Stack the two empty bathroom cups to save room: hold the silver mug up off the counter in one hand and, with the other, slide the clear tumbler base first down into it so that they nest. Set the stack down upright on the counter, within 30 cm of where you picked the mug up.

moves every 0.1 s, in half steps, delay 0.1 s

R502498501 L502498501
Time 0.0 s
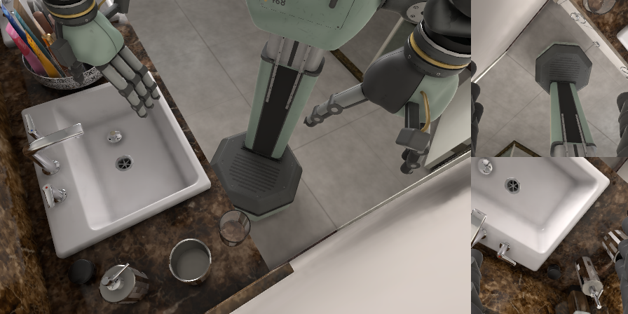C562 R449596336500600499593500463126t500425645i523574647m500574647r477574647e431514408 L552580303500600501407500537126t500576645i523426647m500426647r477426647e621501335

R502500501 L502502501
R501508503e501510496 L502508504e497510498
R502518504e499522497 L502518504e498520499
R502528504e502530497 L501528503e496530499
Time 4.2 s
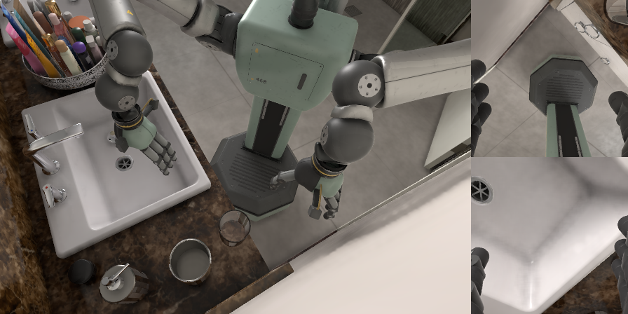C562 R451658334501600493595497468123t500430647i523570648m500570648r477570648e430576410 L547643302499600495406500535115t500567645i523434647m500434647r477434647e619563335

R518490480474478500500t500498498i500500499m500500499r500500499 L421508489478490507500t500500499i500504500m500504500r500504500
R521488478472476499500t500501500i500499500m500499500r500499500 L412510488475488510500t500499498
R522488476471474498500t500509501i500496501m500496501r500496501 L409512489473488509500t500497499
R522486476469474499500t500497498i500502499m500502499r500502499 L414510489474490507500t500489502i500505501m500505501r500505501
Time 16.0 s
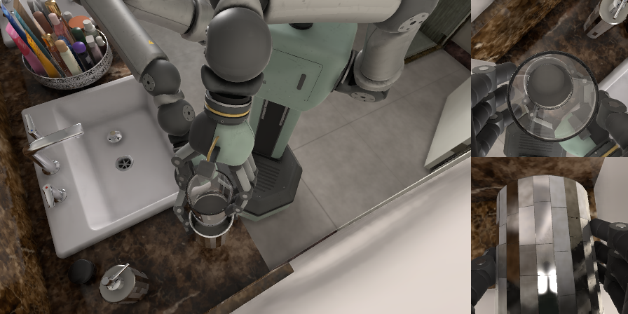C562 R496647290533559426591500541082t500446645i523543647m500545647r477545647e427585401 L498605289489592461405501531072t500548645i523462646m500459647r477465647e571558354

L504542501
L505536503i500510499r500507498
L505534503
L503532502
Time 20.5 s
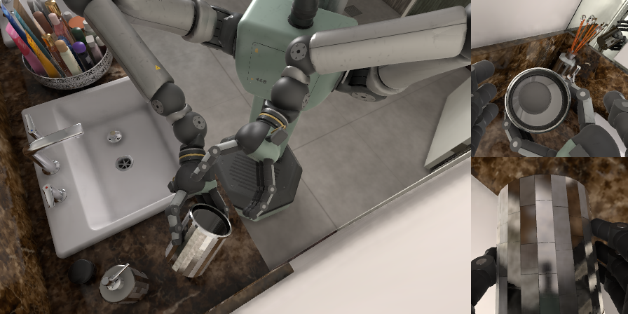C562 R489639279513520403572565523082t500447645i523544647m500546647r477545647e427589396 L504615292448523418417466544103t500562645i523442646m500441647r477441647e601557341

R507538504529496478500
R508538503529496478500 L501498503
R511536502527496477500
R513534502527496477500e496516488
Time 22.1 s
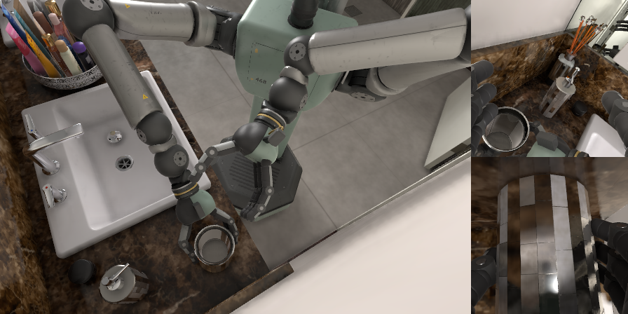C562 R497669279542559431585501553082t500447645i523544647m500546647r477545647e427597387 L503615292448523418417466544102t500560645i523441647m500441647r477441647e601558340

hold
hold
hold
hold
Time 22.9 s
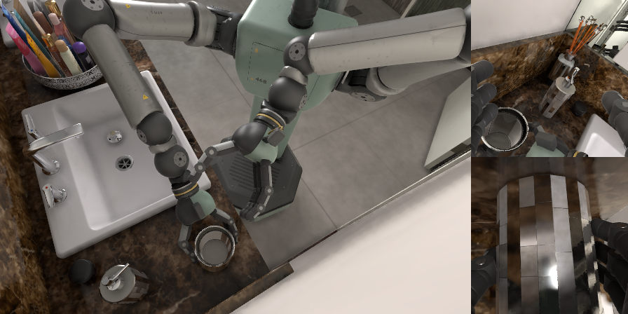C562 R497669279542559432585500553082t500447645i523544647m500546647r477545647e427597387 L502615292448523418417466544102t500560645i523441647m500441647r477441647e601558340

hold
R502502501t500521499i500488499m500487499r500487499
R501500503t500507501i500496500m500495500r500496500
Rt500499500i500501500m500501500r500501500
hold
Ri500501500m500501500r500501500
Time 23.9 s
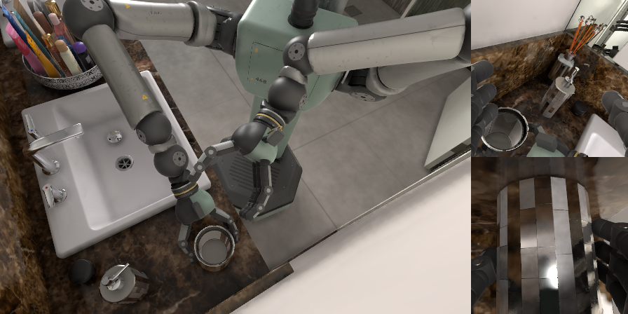C562 R497669280542559431585500553088t500443645i523547647m500549647r477549647e427598387 L502615292448523418417466544102t500560645i523441647m500441647r477441647e600558340

R489466524t500491500i500514500m500512500r500512500
R482448536t500490500i500512500m500512500r500512500
R471430548i500509500r500508500e476482566
R466422556t500496500m500505499r500505499e476484577
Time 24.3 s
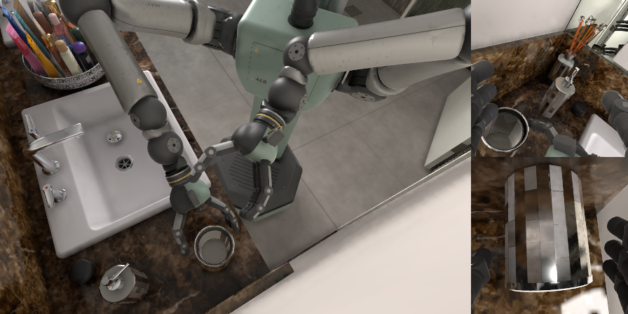C562 R493661286542559431585500553111t500434645i523562647m500562647r477563647e424595394 L502615292448523418417466544102t500560645i523441647m500441647r477441647e600558340

R468424556t500499500e481484573
R474432547t500501500e487486563
R484452532m500501500e492492542
R490470520
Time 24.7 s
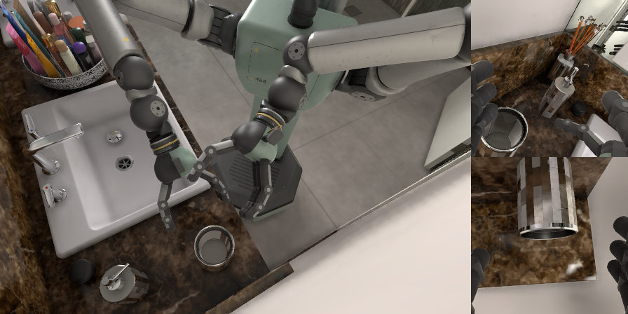C562 R486646297542559431585501553116t500432645i523566647m500565646r477566647e420591410 L502615292448523418417466544102t500560645i523441647m500441647r477441647e601558340

R496486509
hold
hold
R504498501
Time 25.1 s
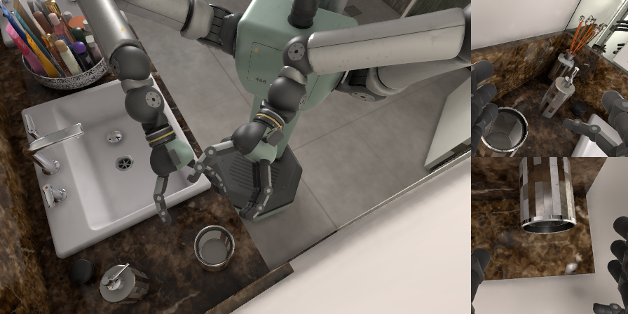C562 R485644298542559431585500553116t500432645i523566647m500566647r477566647e419591414 L502615292448523418417466544102t500560645i523441647m500441647r477441647e600558340

hold
hold
hold
hold
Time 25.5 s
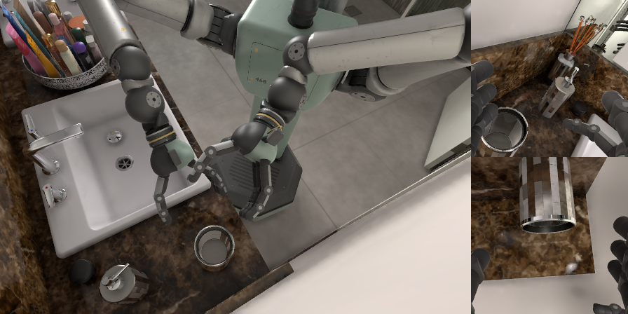C562 R485644298542559431585500553116t500432645i523566647m500566647r477566647e419591414 L502615292448523418417466544102t500560645i523441647m500441647r477441647e600558340

hold
hold
hold
hold
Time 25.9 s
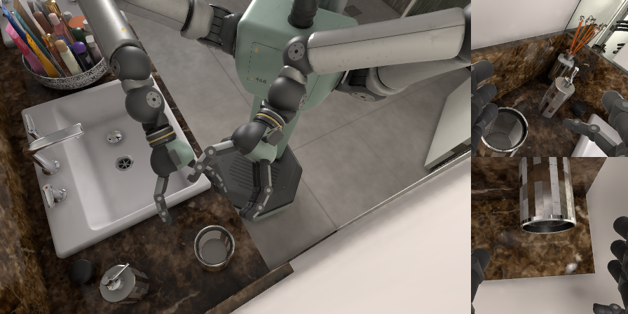C562 R485644298542559431585500553116t500432645i523566647m500566647r477566647e419591414 L502615292448523418417466544102t500560645i523441647m500441647r477441647e600558340

done
